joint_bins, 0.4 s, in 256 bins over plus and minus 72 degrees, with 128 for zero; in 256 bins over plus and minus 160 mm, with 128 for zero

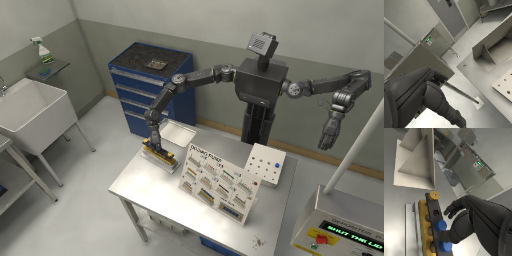R joints 81 57 -90 59 116 -53 -46, 620 -396 1046, -1 2 -100, 79 61 0, 34, tips 12 16 104, 20 63 106, 5 63 105, -8 34 55, -18 33 50. L joints 37 117 -17 118 108 -64 20, 392 412 1303, 0 0 -100, -100 0 0, 81, tips 13 10 103, 18 -89 104, 3 -90 105, -11 -90 102, -24 -88 86. Torso joints 837. Base. Camera 1322 306 2197, -58 -38 -72, -50 87 -5

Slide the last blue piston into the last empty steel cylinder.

132 138 123 165 113 137 153 109 128 128 128 128 128 128 128 128 128 128 128 128 128 128 128 128 128 127 128 128 128 128 255 128 128 128 128 128 128 128 128 128 128 128 128 128 128 128 129 128 128 128
